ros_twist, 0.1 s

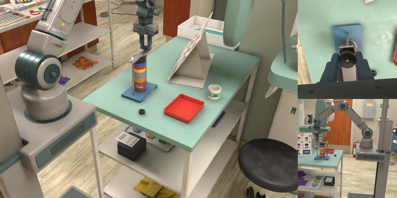R 628 -42 225, 0 0 -100, 2 -100 0, 29. Base. Camera -455 -750 820, 69 44 -57, 54 -84 0

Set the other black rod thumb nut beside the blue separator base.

twist: {linear: {x: 0.000, y: 0.000, z: 0.000}, angular: {x: 0.02, y: -0.02, z: 2.09}}
gripper: {position: 0.018}
cmd_vel: {linear: {x: 0.000, y: 0.000}, angular: {z: 0.00}}
